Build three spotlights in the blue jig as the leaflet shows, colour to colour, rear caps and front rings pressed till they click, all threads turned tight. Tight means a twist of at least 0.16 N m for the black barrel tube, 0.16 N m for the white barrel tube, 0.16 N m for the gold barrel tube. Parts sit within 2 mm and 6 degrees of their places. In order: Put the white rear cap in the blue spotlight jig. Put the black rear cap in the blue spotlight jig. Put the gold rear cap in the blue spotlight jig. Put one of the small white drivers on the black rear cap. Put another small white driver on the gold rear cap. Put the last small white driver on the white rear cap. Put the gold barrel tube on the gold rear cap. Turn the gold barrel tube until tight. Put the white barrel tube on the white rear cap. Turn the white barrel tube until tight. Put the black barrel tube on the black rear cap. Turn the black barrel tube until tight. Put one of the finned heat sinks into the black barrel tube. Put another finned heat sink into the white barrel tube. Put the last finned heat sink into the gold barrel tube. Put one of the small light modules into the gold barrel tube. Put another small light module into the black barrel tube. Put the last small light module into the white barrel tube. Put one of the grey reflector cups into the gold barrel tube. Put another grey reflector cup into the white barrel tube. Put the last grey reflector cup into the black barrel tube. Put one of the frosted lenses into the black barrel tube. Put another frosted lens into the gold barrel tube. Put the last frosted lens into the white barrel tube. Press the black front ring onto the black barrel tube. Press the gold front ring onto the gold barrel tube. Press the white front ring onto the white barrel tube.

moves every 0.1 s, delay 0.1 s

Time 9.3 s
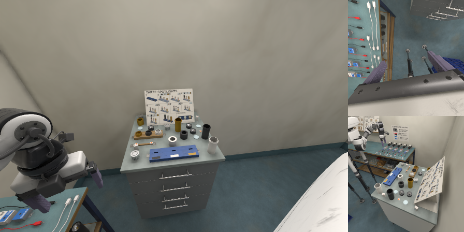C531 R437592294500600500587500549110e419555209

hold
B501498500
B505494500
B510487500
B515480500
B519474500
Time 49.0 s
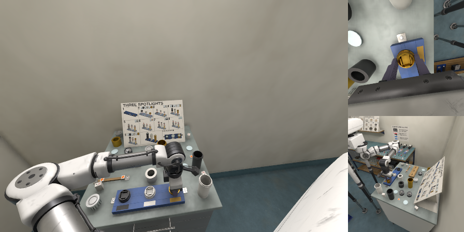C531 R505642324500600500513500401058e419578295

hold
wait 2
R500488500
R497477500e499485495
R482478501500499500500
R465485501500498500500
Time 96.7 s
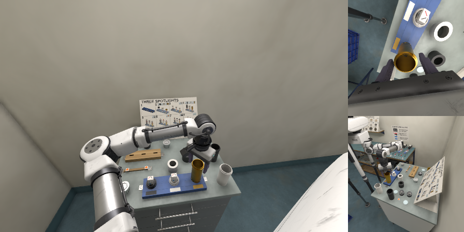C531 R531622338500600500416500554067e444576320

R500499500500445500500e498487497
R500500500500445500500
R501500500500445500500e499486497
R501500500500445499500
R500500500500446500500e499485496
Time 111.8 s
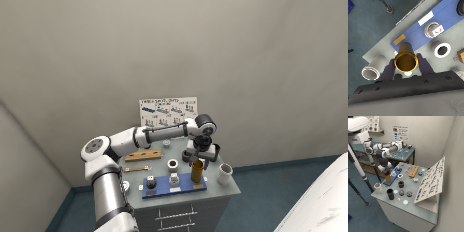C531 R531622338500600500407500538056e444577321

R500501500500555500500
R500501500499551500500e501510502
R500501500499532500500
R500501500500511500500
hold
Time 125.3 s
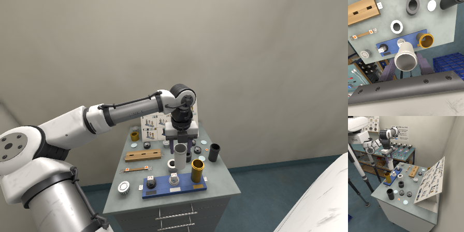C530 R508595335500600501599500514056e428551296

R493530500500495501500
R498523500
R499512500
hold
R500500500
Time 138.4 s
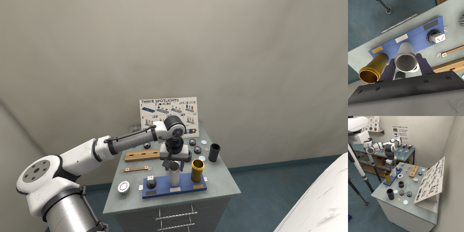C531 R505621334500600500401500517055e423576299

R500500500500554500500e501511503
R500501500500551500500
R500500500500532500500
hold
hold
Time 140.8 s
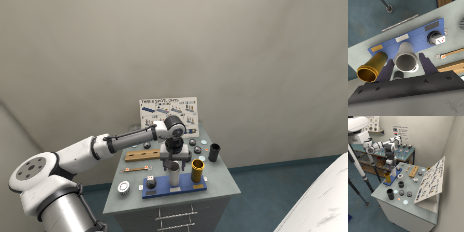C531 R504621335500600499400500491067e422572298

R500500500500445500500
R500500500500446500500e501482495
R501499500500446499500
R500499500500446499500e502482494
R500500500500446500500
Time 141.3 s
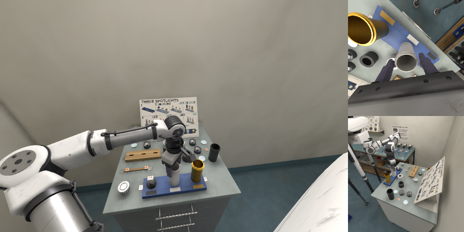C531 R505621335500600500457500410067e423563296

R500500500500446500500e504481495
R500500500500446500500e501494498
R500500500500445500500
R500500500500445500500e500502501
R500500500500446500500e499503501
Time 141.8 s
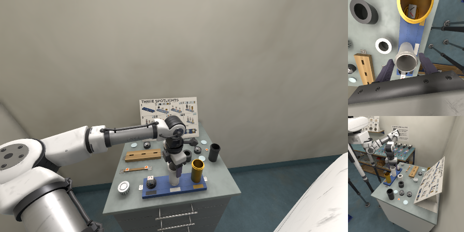C531 R504621335500600500555500417067e424556294

R501500500500446499500e500500500
R500500500500446500500e499502501
R500500500500446500500
R500500500500446500500e499503501
R500500500500445500500
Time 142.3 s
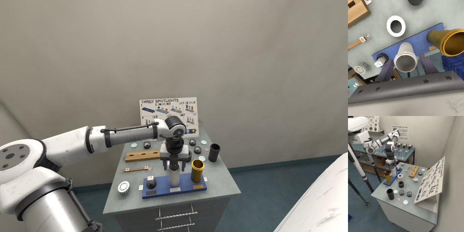C531 R504621335500600500600500504067e424557294

R500500500500445499500e499502499
R500500500500446500500e499503500
R500500500500446500500
R500500500500446500500e500500500
R500500500500446500500
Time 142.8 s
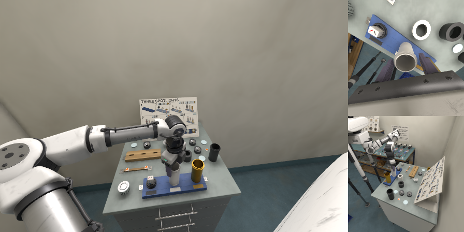C531 R504621335500600500539500592067e424556294

R500500500500449499500
R500500500501468500500
R500500500501489500500
hold
hold
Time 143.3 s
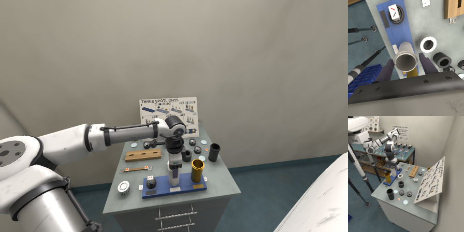C531 R504621335500600500491500600067e425553293

R500500500500500500460
R500500500500500500460
R500500500500500500460
hold
R500500500500500500460
R500500501500500500490
R500500501500500500490
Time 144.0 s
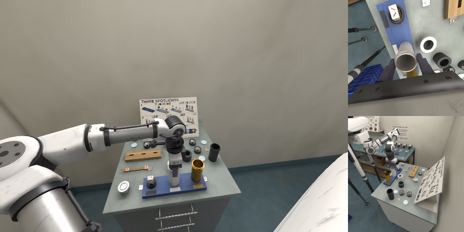C531 R504621335500600500491500600056e425553293

R500500500500500500490
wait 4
R500500500500523500500
R500500500500546500500
R500500501500554501500
R500500500500554501500e497518506
R500500500499555500500
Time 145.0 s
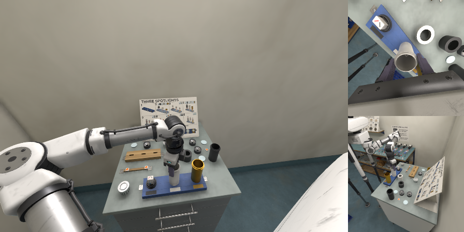C531 R505621334500600500544500590056e423560295

R500500501499555500500e498517505
R500500501500554501500
R500500501500554501500
R500500501500555501500e499514504
R500500501500555501500
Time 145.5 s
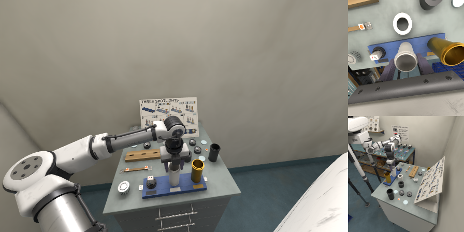C531 R505621334501600500600499509056e422571298

R500500501500554501500
R500500501500554501500e500513504
R500500501501555500500e501498500
R500500501501555500500e500492498
R500500500501554500500
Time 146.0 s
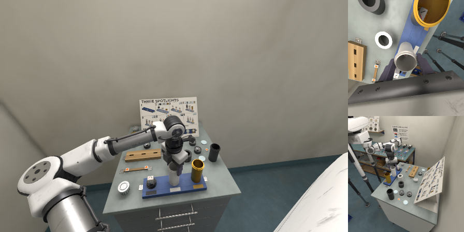C531 R504621334500600499558499419056e422576299

R500500500501554500500e502505502
R501500501501555500500e500494499
R501500500501555500500e500495499
R500500500501555500500
R501500500501555500500e500496499
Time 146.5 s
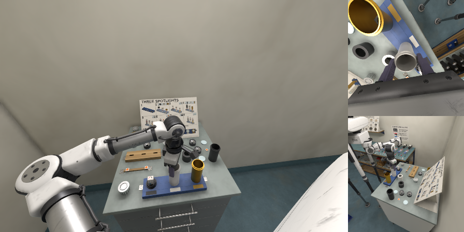C530 R504621335500600499460500408056e422576299

R501500500500554500500e500493499
R500500500500554499500e500504500
R500500500500555499500e498502498
R500500500500555500500e499495498
R500500500500554500500e500501500
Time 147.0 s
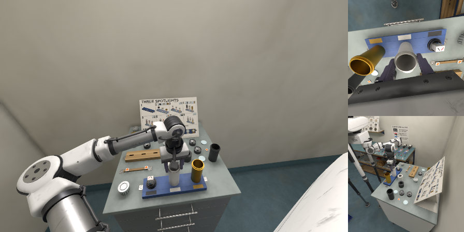C531 R504621335500600500401500487056e422576299

R500500500500554500500
R500500500500555500500e500515503
R500501500499551500500
R500500500499532500500
hold
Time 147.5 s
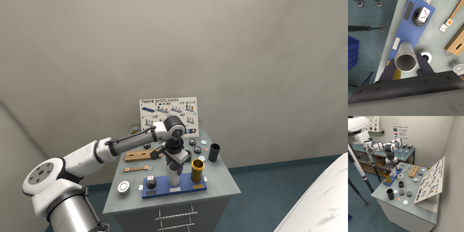C531 R504621335500600500436500577056e423580301

hold
R500500500500500500500
hold
R500500500500500500512
hold
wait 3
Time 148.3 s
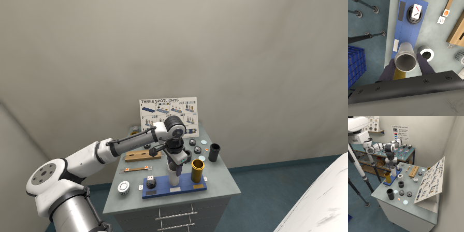C531 R505621335500600500444500583057e423581301

hold
hold
hold
R500500500500478500500e497493497
R500500500500456500500
R500500500500448500500e498486496
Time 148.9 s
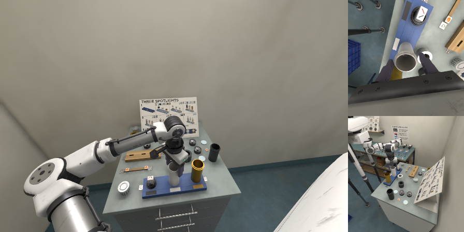C531 R504621335500600500427500568068e423580300

R500500500500448499500
R500500500500448499500e499485495
R500500500500448500500
R500500500500447500500
R500500500500447500500e500485496
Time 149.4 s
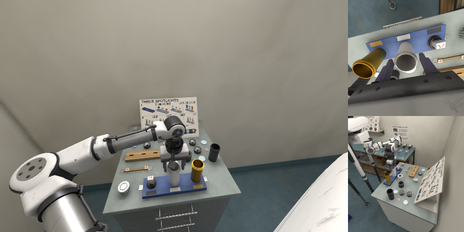C531 R505621335500600500406500467068e422571298

R500500500500448500500
R500499500500448500500e501482495
R500499500500448500500
R500500500500448500500e502482495
R500500500500447500500
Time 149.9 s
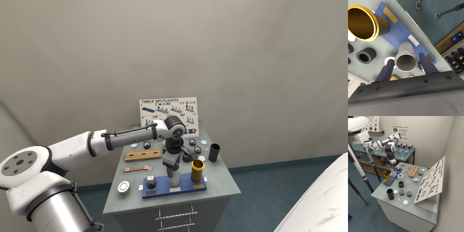C531 R505621335500600500466500406068e423564296

R500500500500447500500e503480494
R500500500500448500500
R500500500500452500500e500500500
R500500500500470500500
R500500500500489500500
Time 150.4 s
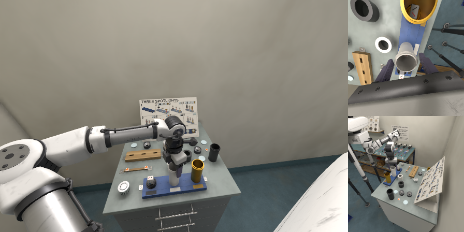C530 R504621335500600500555500417068e424557294

hold
hold
R500500500500501500460
R500500500500500500460
R500500500500500500460
R500500500500500500460
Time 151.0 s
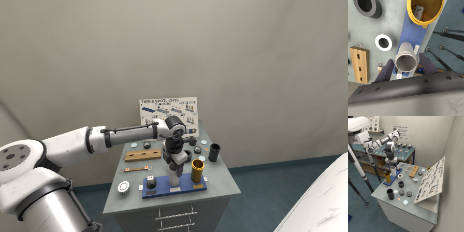C531 R504621334500600500559500419064e424557294

R500500500500500500490
R500500500500500500490
R500500500500500500490
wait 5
R500500500500521500500
R500500500500543500500
R500501500500550500500e497519505
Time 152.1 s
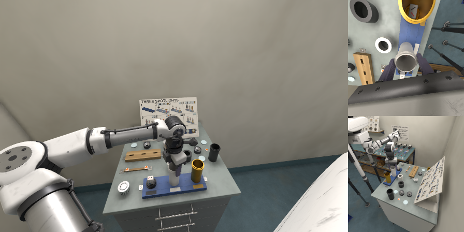C531 R504621334500600500531500405056e423561295

R500501500500550500500
R500501500500551500500e498517504
R500501500499551500500
R500501500499551500500e499515504
R500501500500550500500
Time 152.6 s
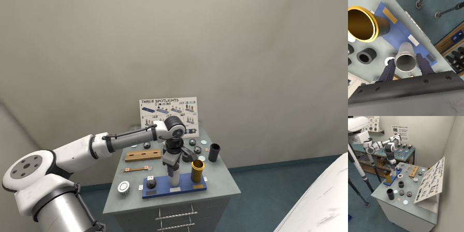C531 R505621335500600500448500415056e422569297

R500501500500550500500e501514504
R500501500499551500500
R500501500499551500500e501513504
R500501500500551500500e501506502
R500501501500550500500e499493498
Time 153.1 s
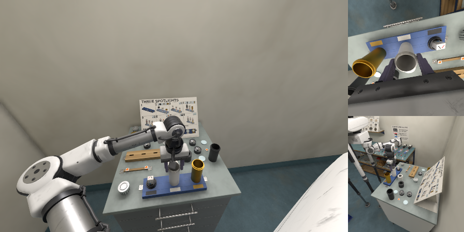C531 R505621334500600500400500494056e422577299

R500501501500548500500
R500501500500537500500e501502501
R500501501500523500500
R500501500500511500500
hold
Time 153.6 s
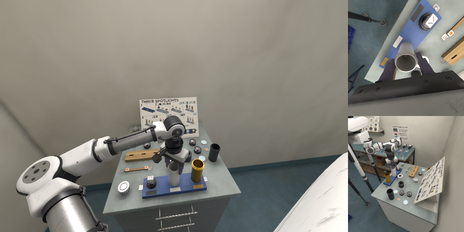C530 R504621335500600499417501556056e422576299

hold
R500501501500501500515
hold
hold
hold
hold
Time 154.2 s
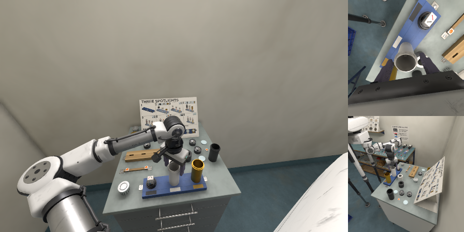C531 R504622335500600499418501558071e422577299

hold
R500487499
R503474501500499500500
R513472508500493500500
R525477515500485500500e523477522
R536488522500475500500e531475528
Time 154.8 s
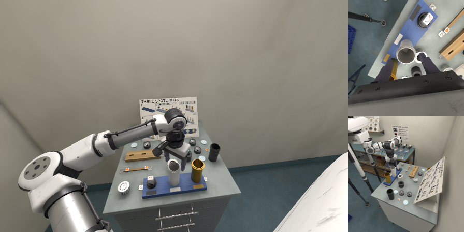C530 R507613336500600500416501554071e425572302

R542497526500466500500e535479530
R541502526500462500500e537483528
R539503525501461500500e536485524
R537503524501461500500e535487521
R536502523501461500500e535489519
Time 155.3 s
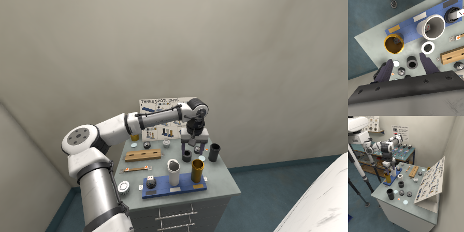C531 R529611350500600499401500489071e448560319

R536502523501461500500e535490517
R537503523500461499500e537492516
R539503525500461499500e541494516
R540503526501463500500e543497515
R538506524501469500500e541500513
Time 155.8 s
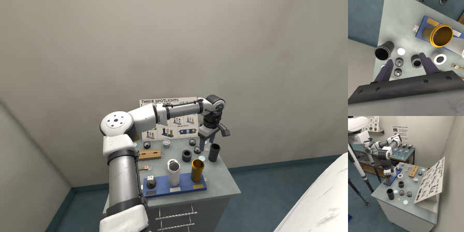C531 R548612362500600499429499430071e465556327

R533511521501476499500e535504510
R522515514501486499500
R511517508500493500500
R504512504
hold
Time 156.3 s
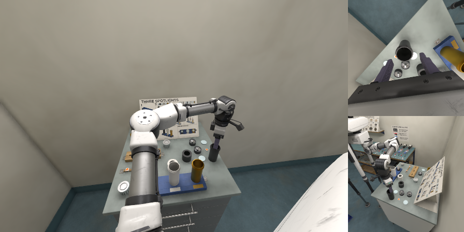C531 R563619371500600499461499408071e481559332

hold
hold
R500508501
R500516501
R500520501
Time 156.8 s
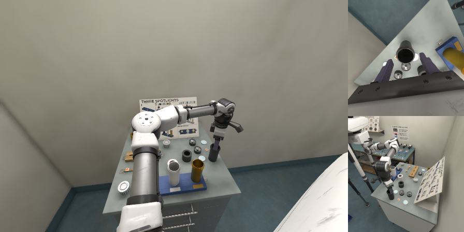C531 R563621372500600500461500408071e481560332

R500519502e500507502
R500514501e500503501
R500508500
R500504500
hold
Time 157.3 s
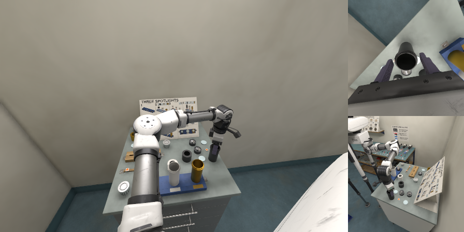C531 R563629372500600500461500408071e481564333

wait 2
R500500500500500500460
R500500500500500500460
R500500500500500500460
hold
R500500500500500500460
R500500500500500500460
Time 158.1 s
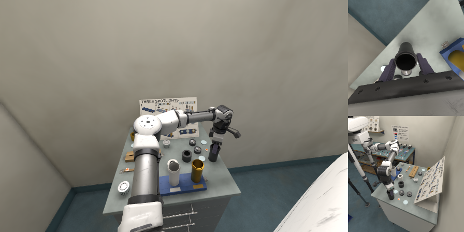C531 R563629372500600500461500408056e481564333

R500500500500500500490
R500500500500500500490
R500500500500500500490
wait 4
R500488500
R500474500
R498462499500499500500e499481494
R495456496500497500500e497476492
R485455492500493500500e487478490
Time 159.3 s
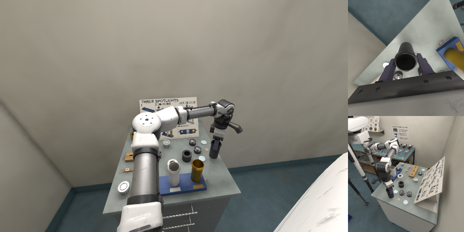C531 R562619372500600500461500408056e481560332

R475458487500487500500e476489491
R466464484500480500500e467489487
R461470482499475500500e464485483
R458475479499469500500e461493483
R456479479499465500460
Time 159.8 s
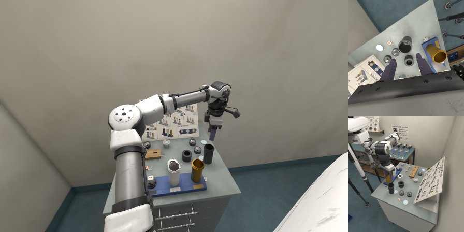C531 R546597364501600501496501400046e463550323

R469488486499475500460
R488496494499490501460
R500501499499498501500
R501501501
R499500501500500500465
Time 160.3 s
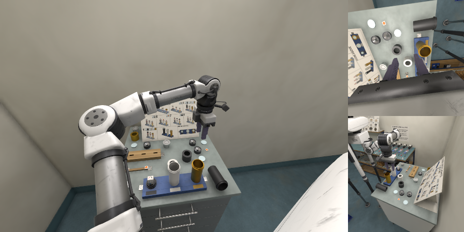C531 R536592359500600500525500403027e456548319

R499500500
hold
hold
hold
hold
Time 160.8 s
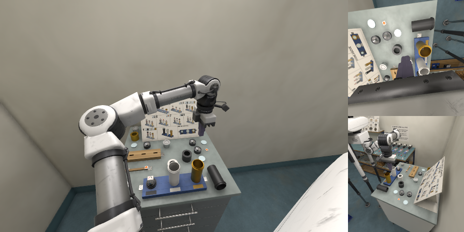C531 R536592359500600500525500403000e456548319

hold
hold
R505499494503507501540
R510500487507515502540
R513506483510521503540
R514513483511525505540e501513507
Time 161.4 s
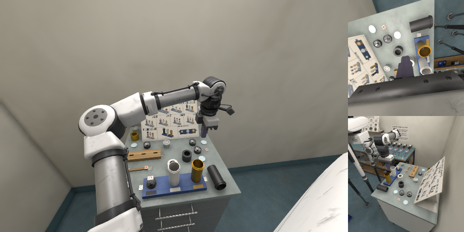C531 R538592355498600507510507401005e456548319

R513516484511527506540e503515509
R512515486512527507540
R511513487512527509530
R511513487511526511500
R511513488511525512500
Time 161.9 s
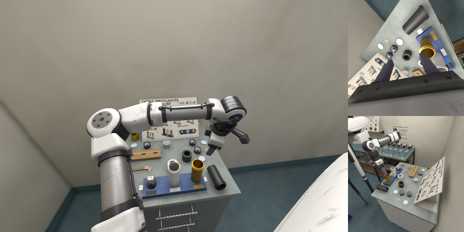C530 R545600347495595531459526413071e458552322

R511512487511525512500e513491501
R510512487510525514500e515499506
R511513487510524515500e520507511
R512516487510523516500e524502510
R512519485510523517500e529493506
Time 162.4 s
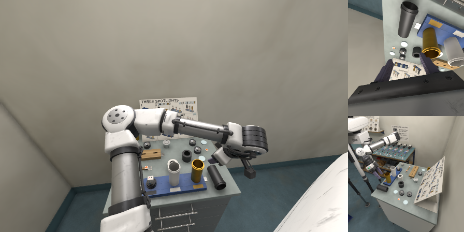C531 R552609339491583555415522452071e469551326

R513524483510521518500
R514531482509519517500
R512535486507514513500
R508534490504508509500
R504529494502504505500
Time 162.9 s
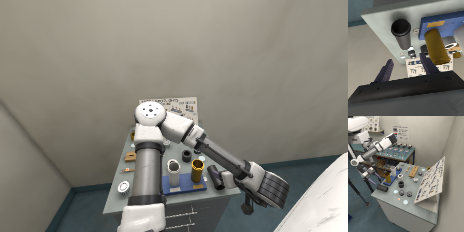C531 R558625331489571569402501482071e489551330

R502523497
R501513499
hold
hold
hold
R499502499
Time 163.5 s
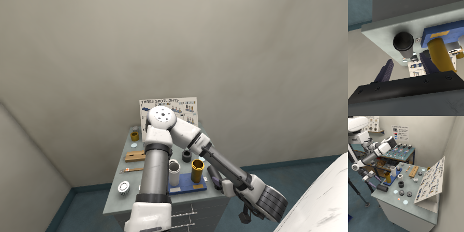C531 R558631331489571570401500484071e493555332

R499505498500501500500e502499499
R500511499
R500516500
R500519500
R500520500
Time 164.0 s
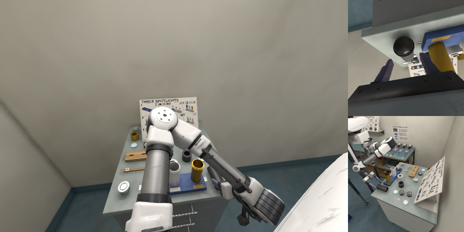C531 R558637330489571570401500485071e495558333

R500520500
R500518500
R500511500
hold
hold
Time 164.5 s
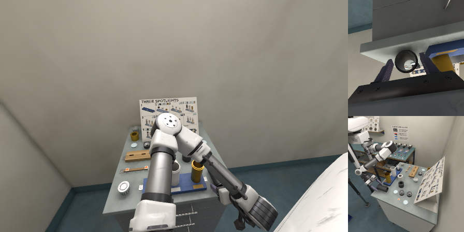C531 R558645330489571570401500484071e497563334

hold
R500500500500500500460
R500500500500500500460
R500500500500500500460
R500500500500500500460
R500500500500500500460
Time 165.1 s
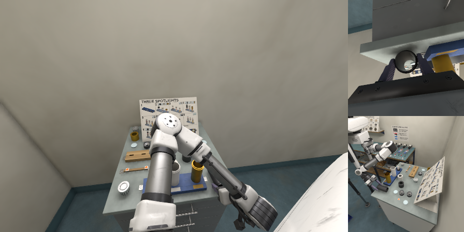C531 R558645330489571570401500485056e497563334

R500500500500500500490
R500500500500500500490
R500500500500500500490
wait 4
R500488500
R500475500499499499500e490482495
R501468503496498494500e477479493
R503467506493496489500
R504475507490494485500
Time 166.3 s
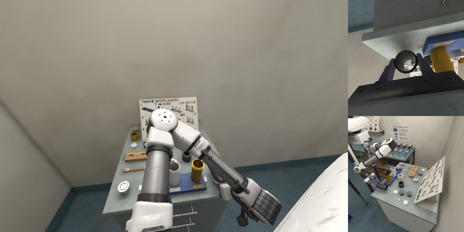C530 R558634331492574567402505482056e487556332

R504486507488493483500
R504493507487493483500
R504496506486492483500
R504497504486492483500
R504498504486491483500
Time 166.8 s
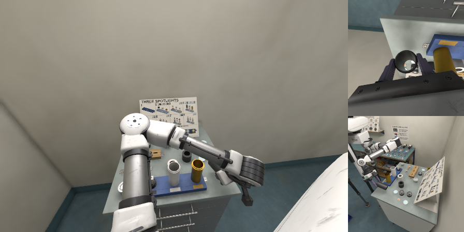C531 R561628334509588546411528464056e467565330

R504498504485491484500e473524495
R503498504484491485500e477524494
R503498504484491486500e479525494
R504498504484491486500e481527494
R504497503483491487500e483526494
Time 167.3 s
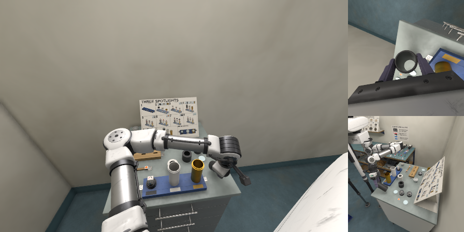C531 R563627336528593525427537442056e457576328

R504496503482491487500
R504496504482491488500
R504496504482491489500
R504496504481492489500
R504495504480492489500e497524495
